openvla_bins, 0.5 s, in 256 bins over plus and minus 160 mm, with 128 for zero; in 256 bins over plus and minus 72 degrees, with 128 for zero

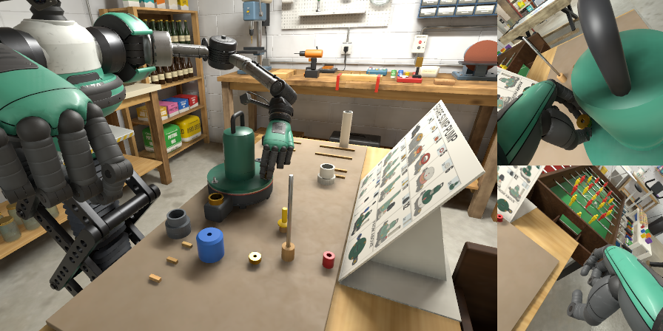R -144 32 240, 3 90 44, 94 13 -32, 14, tips 18 26 107, 17 68 108, 7 43 74, -10 41 66, -22 39 60. L 48 18 746, -12 92 37, 9 -36 93, 19, tips 14 -26 125, 24 -59 126, 7 -60 127, -10 -40 65, -21 -39 60. Base. Camera 1254, -3 -90 -43

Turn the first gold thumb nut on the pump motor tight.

128 128 128 128 128 128 38 128 128 128 128 128 128 128 128 128 128 128 128 128 128 128 128 128 128 131 186 157 0 131 105 119 126 137 123 127 140 122 128 128 124 129 128 125 128 128 128
